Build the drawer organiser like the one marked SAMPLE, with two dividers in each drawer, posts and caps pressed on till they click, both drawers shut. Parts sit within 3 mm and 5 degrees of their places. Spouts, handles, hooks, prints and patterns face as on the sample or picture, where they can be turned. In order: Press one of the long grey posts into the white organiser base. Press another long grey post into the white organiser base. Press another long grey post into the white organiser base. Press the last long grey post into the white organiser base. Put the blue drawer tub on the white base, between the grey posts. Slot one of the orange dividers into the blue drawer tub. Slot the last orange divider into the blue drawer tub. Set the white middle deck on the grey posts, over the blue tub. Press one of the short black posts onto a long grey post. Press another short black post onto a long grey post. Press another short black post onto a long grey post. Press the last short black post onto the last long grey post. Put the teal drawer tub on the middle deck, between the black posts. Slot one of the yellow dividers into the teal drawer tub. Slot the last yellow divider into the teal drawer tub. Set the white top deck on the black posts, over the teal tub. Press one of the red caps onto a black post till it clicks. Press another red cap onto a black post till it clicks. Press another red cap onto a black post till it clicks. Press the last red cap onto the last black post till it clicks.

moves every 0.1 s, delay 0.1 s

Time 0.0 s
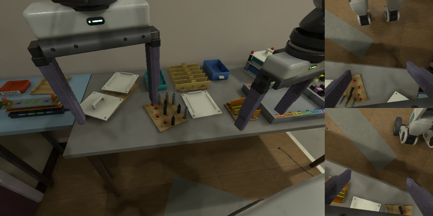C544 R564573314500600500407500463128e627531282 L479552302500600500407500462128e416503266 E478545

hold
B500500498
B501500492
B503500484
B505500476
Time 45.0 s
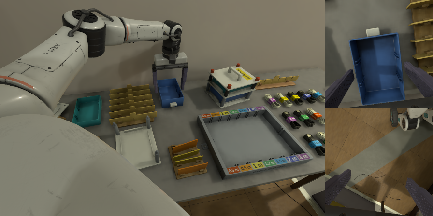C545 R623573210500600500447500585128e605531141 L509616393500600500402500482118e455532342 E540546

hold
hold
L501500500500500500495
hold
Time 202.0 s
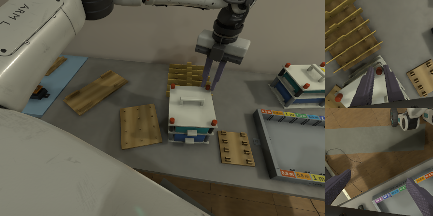C551 R624571236500600500431500573128e621529165 L540592346500600500586500449022e469515327 E529552

L500494500
L500491499
L500492499
L500495500
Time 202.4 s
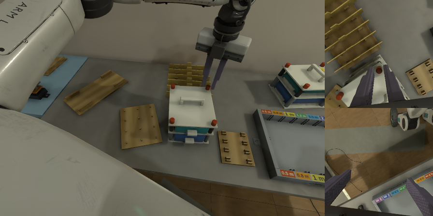C551 R624571236500600500431500573128e621529166 L540590346500600500586500449022e468514327 E529552

L500498500
hold
L500500500500500500477
hold
hold
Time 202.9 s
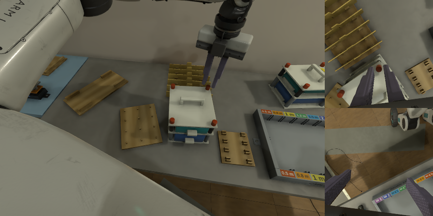C551 R624571236500600500431500573128e621529166 L540588346500600500586500449022e468513327 E529552

hold
hold
hold
hold
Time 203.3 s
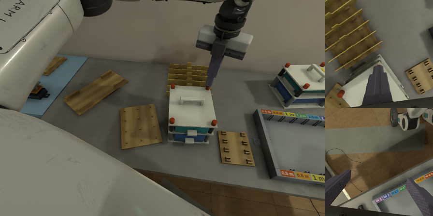C551 R624571236500600500431500573128e621529166 L540588346500600500586500449000e468513327 E529552

L500502500
L500504500
L500505500
L500506500
L500509500
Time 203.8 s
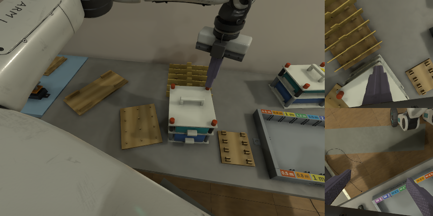C551 R624571236500600500431500573128e621529166 L541590346500600500586500449000e468514327 E529552

L500514500
L500518500
L500521500
L499522500
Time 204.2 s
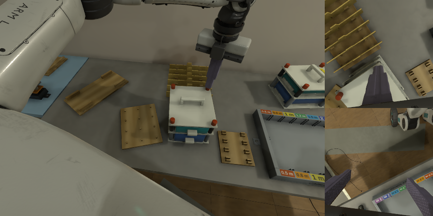C551 R624571236500600500431500573128e621529166 L541591347501600501586500449000e469515328 E529552

hold
hold
L499510500
L499498500499500501540
L500489500499500500540
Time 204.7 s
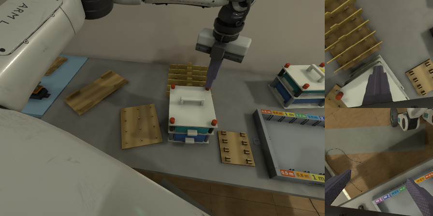C551 R624571236500600500431500573128e621529166 L541590347500600500586500449000e469515327 E529552

L499477499500500500540
L493464498501500500540
L485457498500500500540e484475496
L470460495500500500526
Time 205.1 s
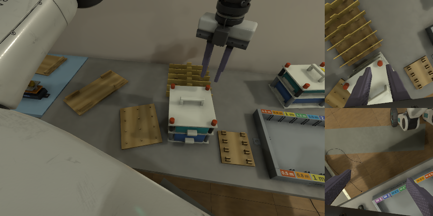C551 R624571236500600500431500573128e621529166 L538578346500600501586500449045e467510326 E529552

L455469492
L446483491
L444494491
L451500492
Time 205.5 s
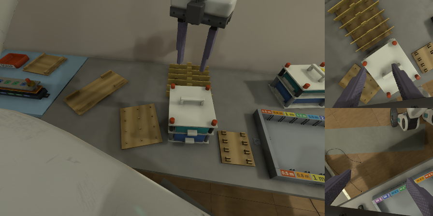C551 R624571236500600500431500573128e621529166 L518567343501600501586500449060e448501326 E529552

L460501493
L472501495
L483501497
L492501499
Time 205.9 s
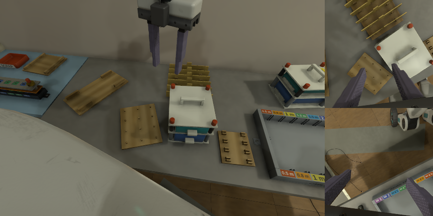C551 R624571236500600500431500573128e621529166 L503567340500600501586500449060e430502325 E529552

hold
L500500500
hold
hold
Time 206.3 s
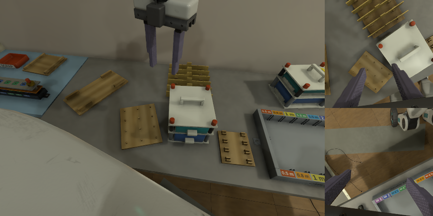C551 R624571236500600500431500573128e621529166 L501567340500600501586500449060e428503325 E529552

hold
hold
hold
hold
